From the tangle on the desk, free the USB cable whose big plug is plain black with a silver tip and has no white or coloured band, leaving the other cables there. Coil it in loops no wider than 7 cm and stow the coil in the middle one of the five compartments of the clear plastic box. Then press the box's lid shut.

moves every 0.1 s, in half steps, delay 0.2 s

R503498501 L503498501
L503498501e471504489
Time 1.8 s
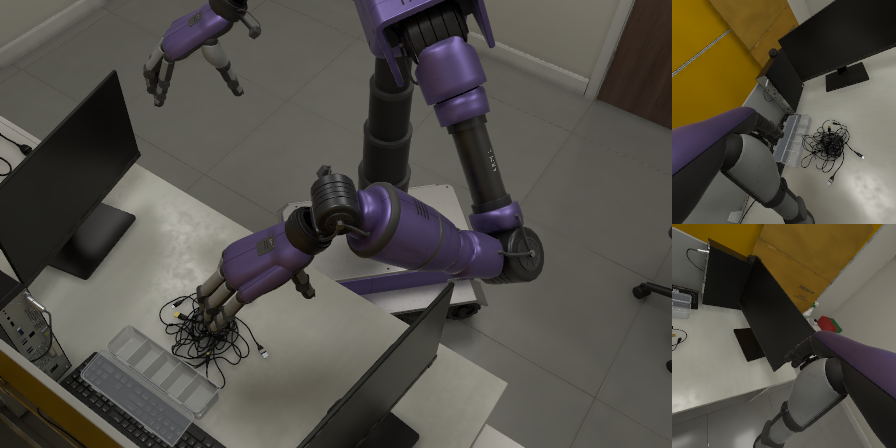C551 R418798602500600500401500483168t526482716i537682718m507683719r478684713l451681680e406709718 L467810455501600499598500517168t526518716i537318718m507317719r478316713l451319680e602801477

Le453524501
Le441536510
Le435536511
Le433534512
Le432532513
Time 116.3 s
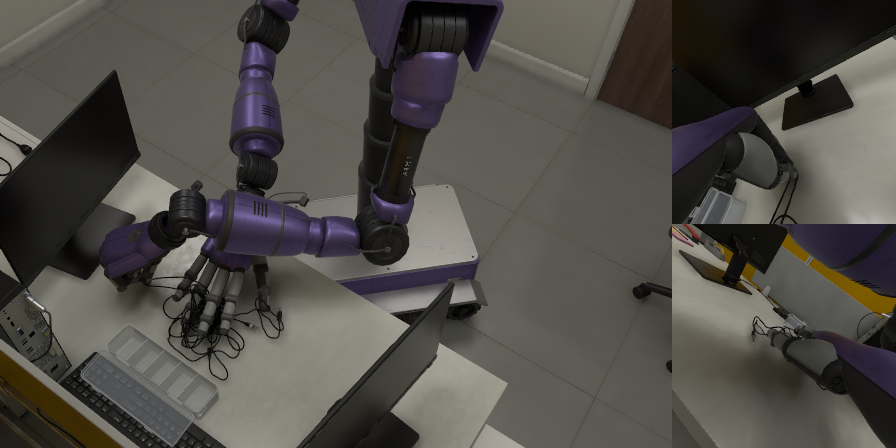C551 R445893509492596473469472409086t620654651i560756662m511775671r461760662l414717643e459805679 L381874511493600500600507499000t528435720i530415718m511421609r482425598l461427589e538833516

hold
Rm499502497
Rr501501498
Rm500502496
Rm500503495 L504500500500504500500
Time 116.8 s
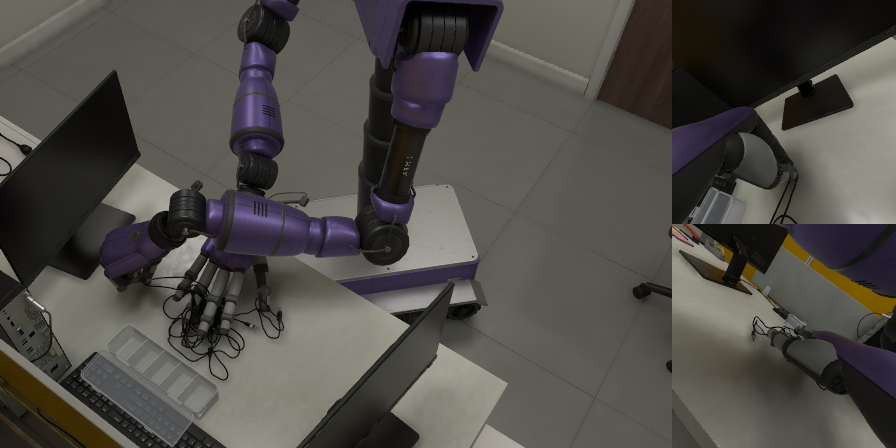C551 R445893509492596473469472409085t620654651i560756662m509773673r460757665l414717643e459805679 L381874511493600500600507499000t528435720i530415718m511421609r482425598l461427589e538833516

Rm500504493r501502497 L508500498500514500500
Rm500506490 L509500492501522502500
Rm500507489r501503497 L512498489501528502500
Rm500505490 L512496489503532501500
Rm500506489 L512496489503532501500
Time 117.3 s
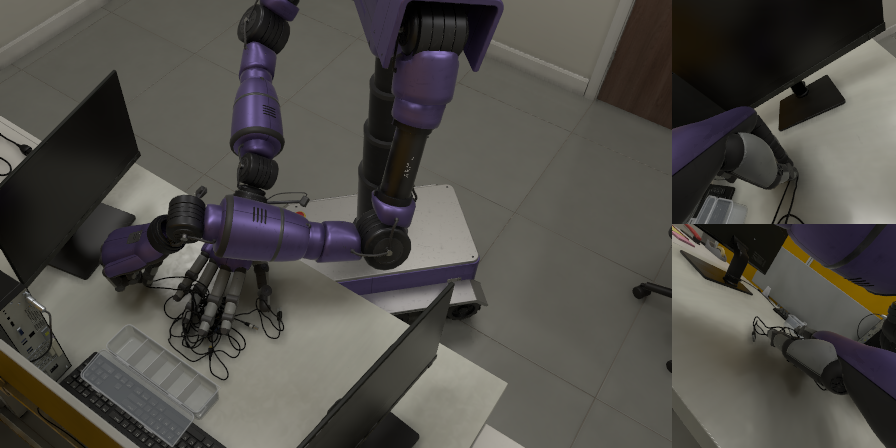C551 R446893509492596473470471409085t620654651i560756662m510774672r460760662l414717643e459805679 L383874510494600500598506481000t528435720i530415718m511421609r482425598l461427589e538830509

Rm500504491 L511496487502530499500
Rm500502495r501500500 L513496486502530499500
Rm500499501r501499500 L512496489504532500500
Rm500495508r500499500 L512498489504532500500
Rm500495510 L511496487502530499500
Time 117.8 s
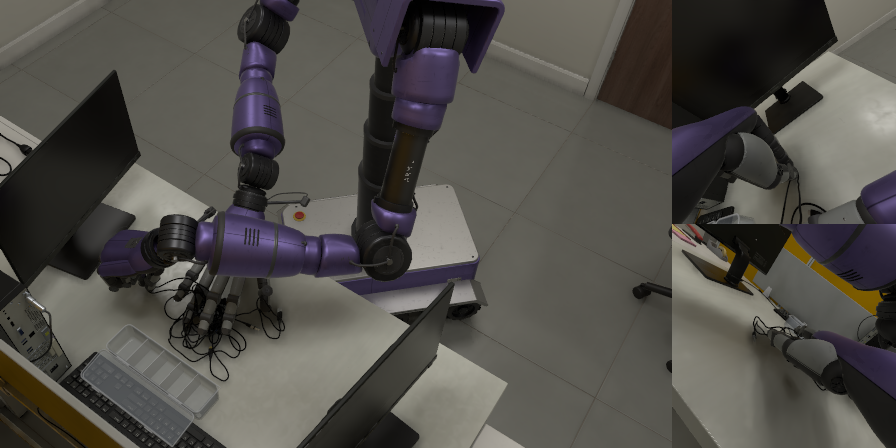C551 R446893509491596473470471409087t620654651i560756662m510778663r461759663l414717643e459804679 L386874507495600502588506453000t528435720i530415718m511421609r482425598l461427589e536822496

Rm500496508r500501500 L512496489502530499500
Rm500498505 L511496491502526499500
Rm500499502 L509498492502518499500
L506496494502510499500
L503496498
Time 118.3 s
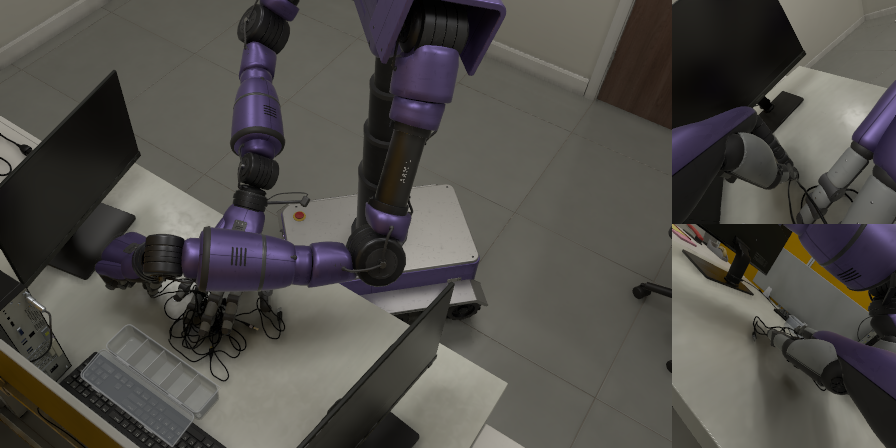C551 R446893509491596473471471409085t620654651i560756662m510774672r460759663l414717643e459804679 L388874505496600503574505433000t528435720i530415718m511421609r482425598l461427589e532817489

Rm500500499r500500499
Rm500501499 Lt501467488i504522491r500499499
Rr499500498 Lt500474491i503515494m500499499r500499498l500499499
Rr499505492 Lt499479494i501510497
Rr499505491
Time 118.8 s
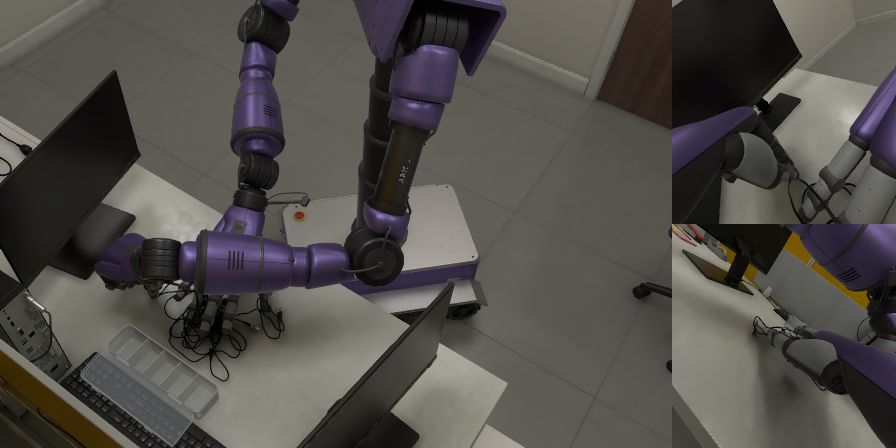C551 R445893509491596472471471409086t620654651i560756662m510775670r460754669l414717643e459805679 L388874504496600503574505433000t529435720i531414719m511421609r482425597l461426588e531816489

Rr499506490 Lr499499500
Rr499506489 Lm500501501l501501501
Rr499507487
Rr500508485
Rm500499501r500506487
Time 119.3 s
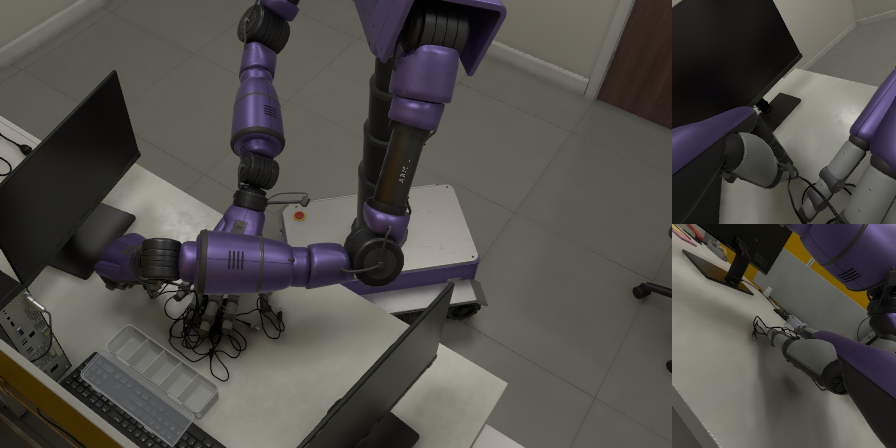C551 R445893509491596473471471409086t620654651i560756662m510775670r459759663l414717643e459805679 L388874504496600503574505433000t528434720i529413719m511421609r482424597l461427589e531816489

Rr500503494
Rr501501499
Rr501500502
Rr501499504
Rr501497507
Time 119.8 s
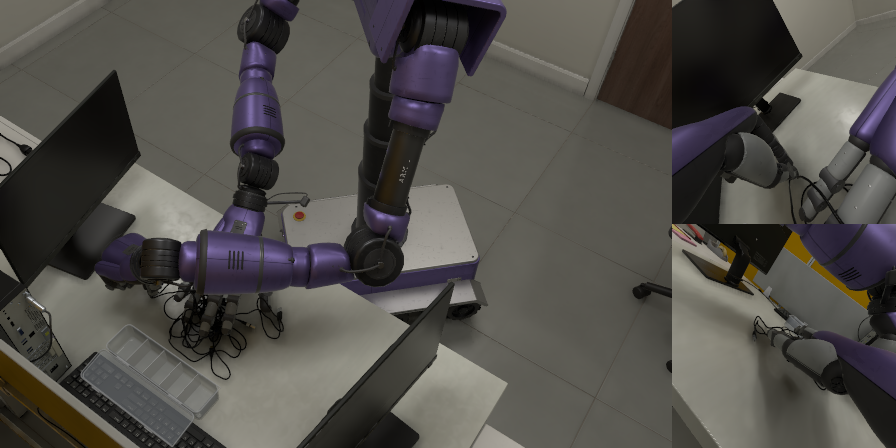C551 R446893509491596473470471409085t620654651i560756662m510775671r459763655l414717643e459804679 L388874504496600503574505433000t528434720i529413719m511421609r482424598l461427589e531816489

Rr501498504
Rr501499503
Rm499500499r501499501
Rr501499502
Rr501499502
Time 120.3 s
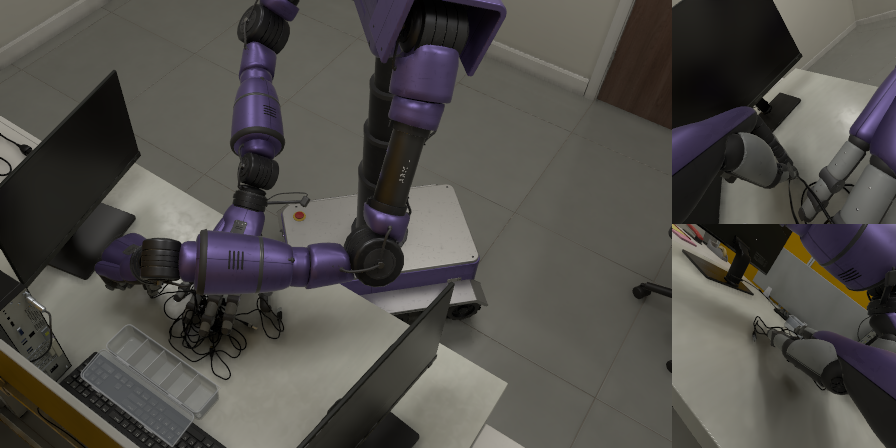C551 R445893509491596473470471409085t620654651i560756662m510774671r460760662l414717643e459804679 L388874504496600503574505433000t528434720i529413719m511421609r482424598l461427589e531816489

hold
Rr501499502
Rm500501500
Rr500499501
hold
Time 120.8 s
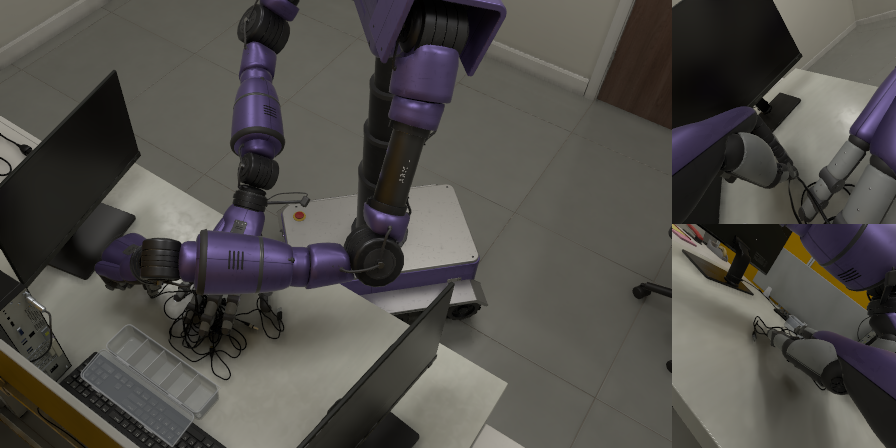C551 R445893509491596473470471409086t620654651i560756662m510776670r460759664l414717643e459804679 L388874504496600503574505433000t528434720i529413719m511421609r482424598l461427589e531816489

hold
hold
Rm500499501
hold
hold
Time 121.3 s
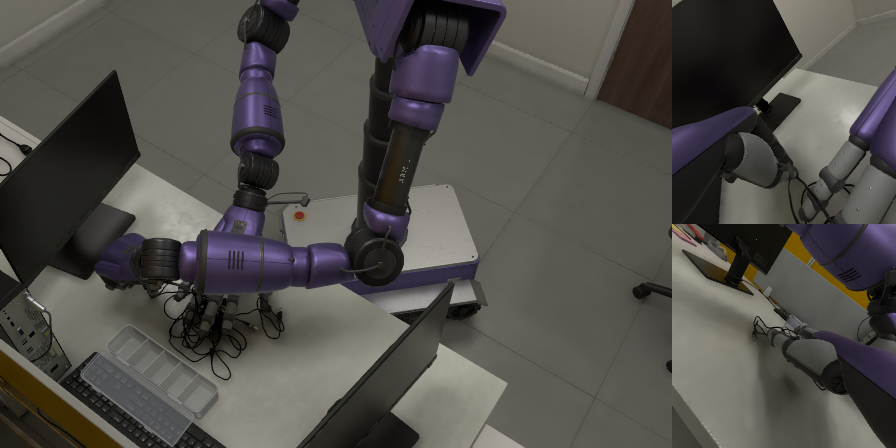C551 R445893509491596473470471409085t620654651i560756662m510775671r460758664l414717643e459804679 L388874504496600503574505433000t528434720i529413719m511421609r482424598l461427589e531816489

Rr501501499
hold
Rm500500499 Lt499481494i502512496r500501500
L503502501t499488495i501505498m500501503r500501503l501501503
L503506501t498501498i499494500m500501507r501504510l502503508
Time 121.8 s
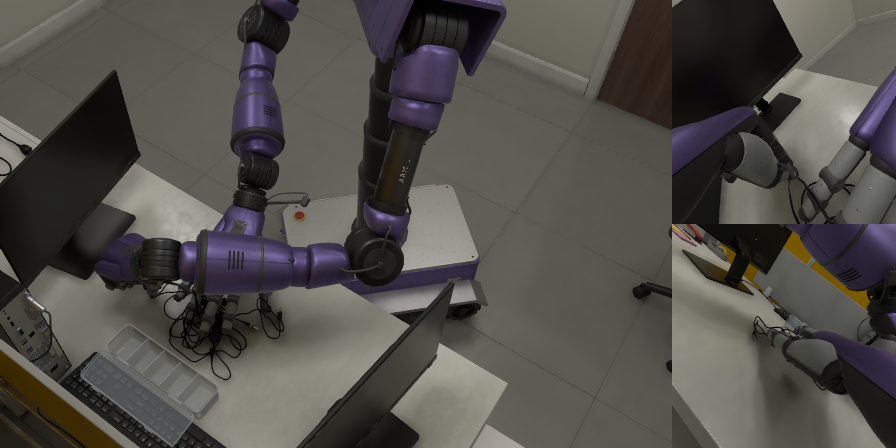C551 R445893509491596473470471409085t620654651i560756662m510774671r460759663l414717643e459804679 L388874504496600503574505433000t528434720i529412719m511421609r482424598l461427589e531816489

L503508501t498511499i498482501m500502516r500504515l502505510
L503506501t498511499i497480501m500501510r500503512l502503511
Rm499501500 L503504501t499510500i498484500r500501508l501501507
Lt500503500i499494500m500500504l501500503
Li500499500m500500504l500500502
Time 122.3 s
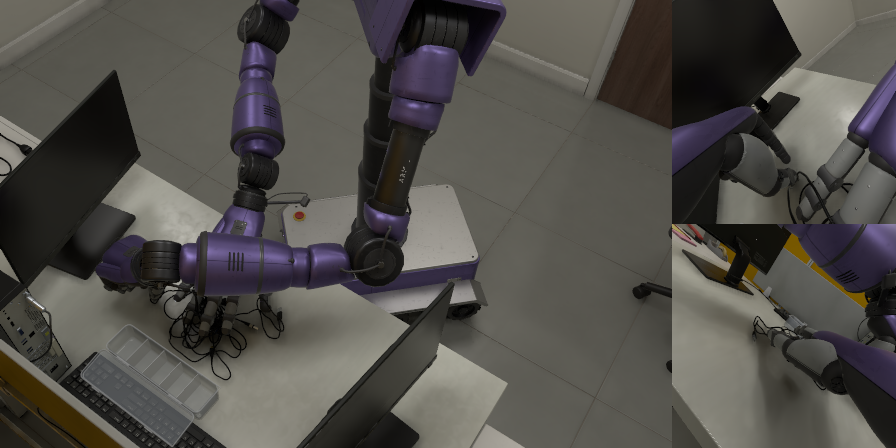C551 R446893509491596473470471409086t620654651i560756662m510775670r460759663l414717643e459804679 L388876505496600504574505433009t526444718i527393720m511423623r482429614l463432602e531816489

L500496500t500499500m500500504
Rm500499501 Lm499500503
Rr499500500
Ll501500500
Lm500500501
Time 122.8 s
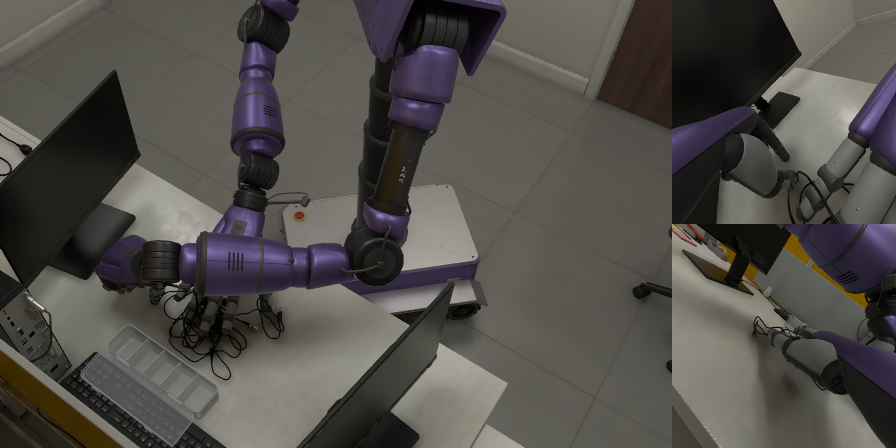C551 R445893509491596473471471409085t620654651i560756662m509775671r460759663l414717643e459804679 L388876505496600503574505433009t526444718i527392720m511424629r483429615l462432604e531816489

L503498501
Rr501500499
hold
Rm501500500r501500499
hold
hold
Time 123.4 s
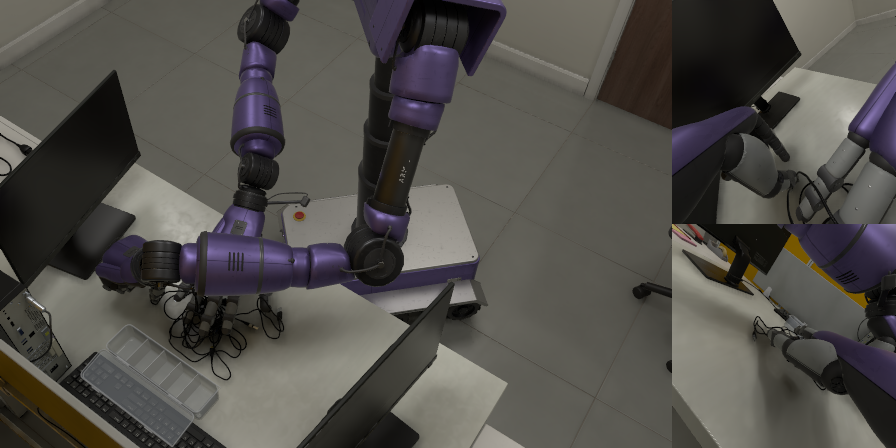C551 R445893509491596473471471409085t620654651i560756662m510775671r460758663l414717643e459804679 L388876505496600503574505433009t526444718i527392720m511424630r483429615l463432604e531816489

L501478502
L499458503e465492503
L498444501500498500500e467492502
Rr500501500 L502448503500494500500
Rm499500500 L506462499500482500500
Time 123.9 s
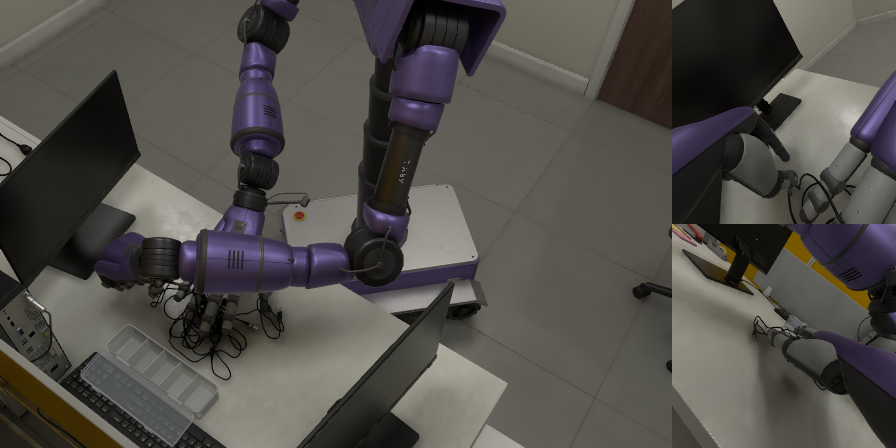C551 R446893509491596473471471409085t620654651i560756662m510775671r460758663l414717643e459804679 L387869505496600503575506434009t526444718i527392720m511424630r483429615l463432604e531816488

L513474495501472502500
L518482495502466503500
L516482496502466503500
L514484497501466502500
L514484497499468503500
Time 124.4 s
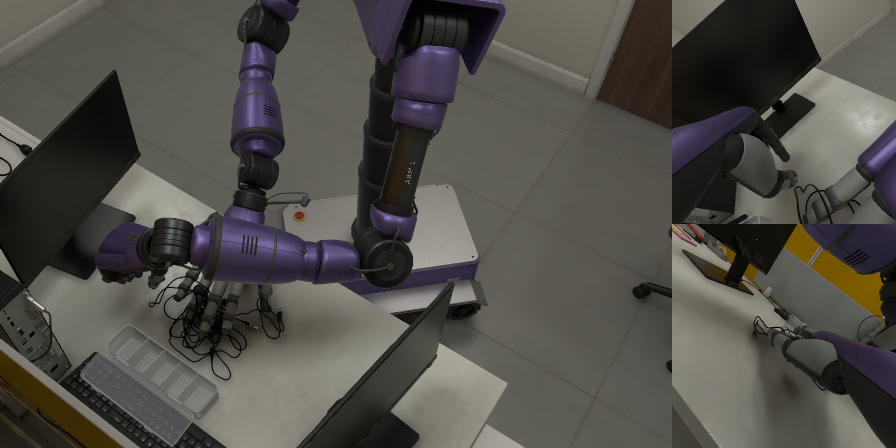C551 R446893509491596473471471409085t620654651i560756662m510775671r460759663l414717643e459805679 L390861504493600503589508455009t526444718i527392720m511424630r483429615l463432604e540820490

L515484494499468503500m499500500
L516484496499466503500
L514484497499466503500i501500500
Rr500499500 L514484497498468501500e491524546
L516484496500468500500m499500500
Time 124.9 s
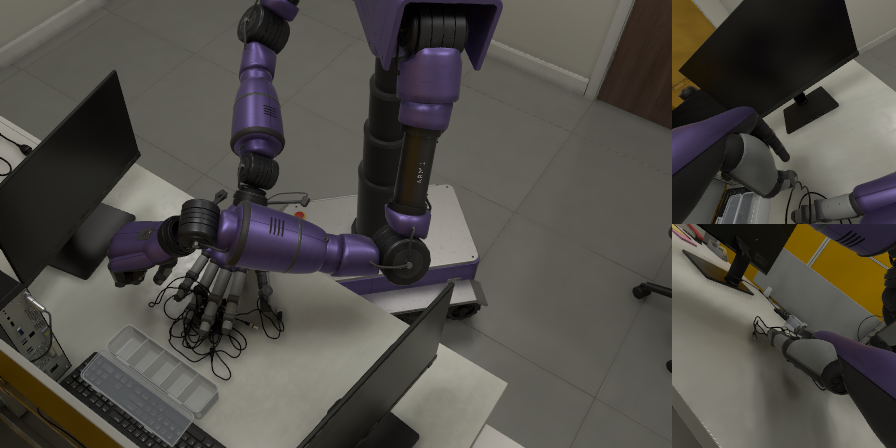C551 R446893509491596473471471409085t620654651i560756662m510775671r460759663l414717643e459805679 L393857502489599501598511483009t526444718i527392720m510424630r483429615l463432604e549826498

L514482497500466500500
Rr501501498 L514484497498466501500
L512484498498468501500m499500500
L510486497497476499500
Rr501500500 L508490498497484499500i501500500m499500500
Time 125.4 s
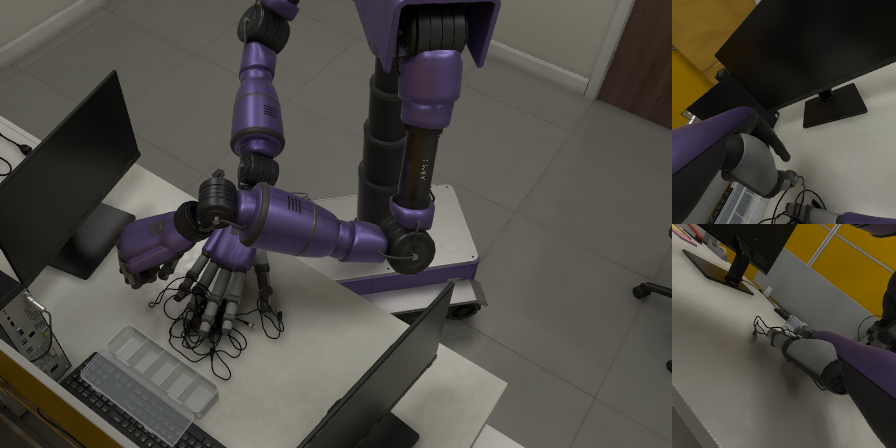C551 R446893509491596473471471409085t620654651i560756662m510775671r460758663l414717643e459804679 L396853500486599499598514515009t526444718i529393720m509423630r483429615l463432604e552833512

R503498501r500500501 L504496500499492498500m498500500
Li501500500m499500500
Rm501500500r500501500 Li501499500
Li502499500m499501500
hold
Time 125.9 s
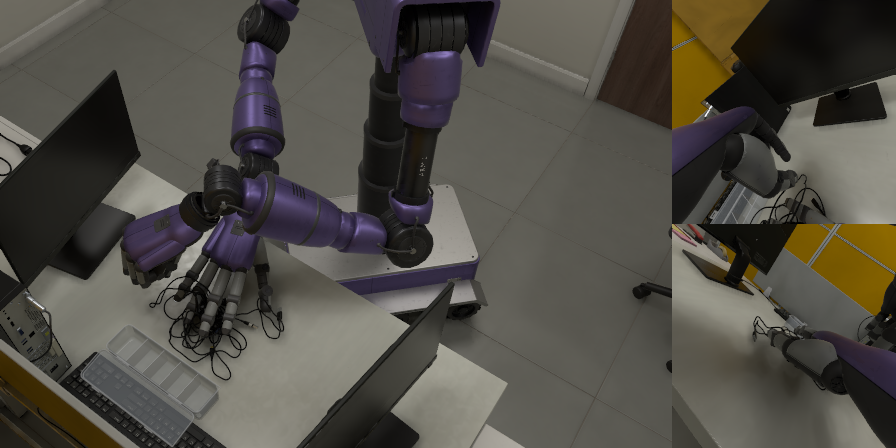C551 R446893509491596473471471409085t620654651i560756662m510775671r460758664l414717643e459804679 L397851500486599497596514526009t526444718i530393720m508423630r483429615l463432604e551834515

hold
Rm499500500 L520492498499488498500m499500499
L537488497499476498500i500499500
L550482499499468498500i501499500m499500499
L556482498501466497500
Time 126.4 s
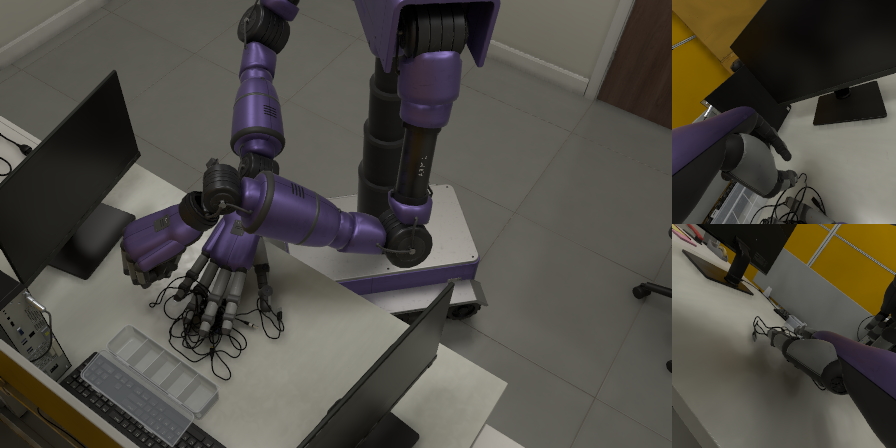C551 R445893509491596473470471409086t620654651i560756662m510775671r460759663l414717643e459804679 L401850499487599496593513534009t526444718i533394719m507423630r483429615l463432604e552835519

L556482498502464495500m499501500
L555486499501466493500
L547492499501474493500i500499500m499500500
L542502497499482494500i501499500m498500499
L535512497
